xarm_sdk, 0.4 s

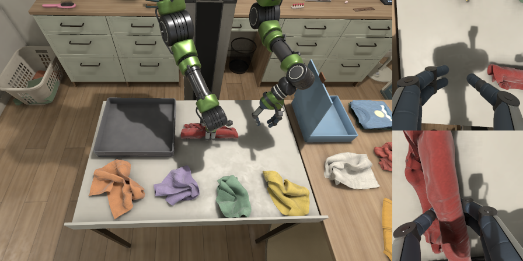R 449 -9 22, 0 0 -100, 100 -6 0, 17, tips 0 -34 148, 12 -1 146, -12 1 145. L 446 215 116, 17 0 -98, 0 -100 0, 29, tips 0 24 145, 12 -23 147, -12 -23 147. Base. Camera 979 -115 868, -55 5 -83, 4 100 3
right.set_servo_cartesian([449.2, -9.4, 22.3, 179.9, 0.0, 86.3])
right.set_gripper_position(112)
right.move_thumb(0.0, -34.0, 148.4)
right.move_index(11.5, -1.2, 145.9)
right.move_middle(-11.5, 0.8, 145.4)
left.set_servo_cartesian([446.3, 215.3, 116.4, 179.9, -10.0, 0.0])
left.set_gripper_position(199)
left.move_thumb(0.0, 23.9, 145.2)
left.move_index(11.5, -22.7, 146.7)
left.move_middle(-11.5, -22.6, 146.5)
base.move(0.0, 0.0, 0.0)

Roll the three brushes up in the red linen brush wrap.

right.set_servo_cartesian([450.9, -8.8, 38.3, 176.7, 0.0, 86.6])
right.set_gripper_position(13)
right.move_thumb(0.0, -26.2, 147.4)
right.move_index(11.5, -7.0, 143.8)
right.move_middle(-11.5, -2.7, 143.8)
left.set_servo_cartesian([446.2, 215.2, 116.4, 179.9, -10.0, 0.0])
left.set_gripper_position(200)
left.move_thumb(0.0, 24.4, 145.4)
left.move_index(11.5, -22.8, 146.6)
left.move_middle(-11.5, -23.5, 146.8)
